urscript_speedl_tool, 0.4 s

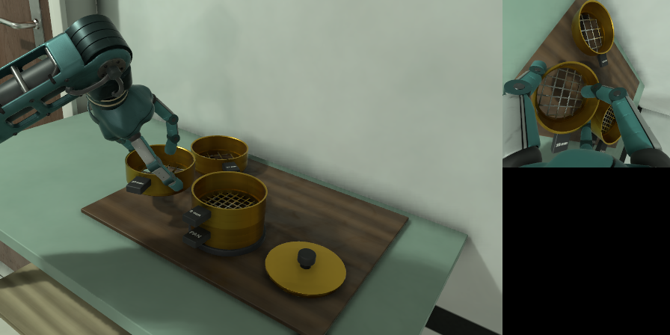R -116 340 703, 53 74 40, 82 -34 -47, 82, tips 0 -76 155, 0 0 145, -62 36 156. Base. Camera 442, 3 46 89, 100 -7 0

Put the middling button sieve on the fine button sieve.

speedl(in_tool([0.044, 0.146, -0.075, -0.18, -0.10, 0.24]), a=5)
rq_move(139)
set_thumb([0.000, 0.000, 0.000])
set_index([0.000, 0.000, 0.000])
set_middle([0.000, 0.000, 0.000])
set_base([0.000, 0.000, 0.000])
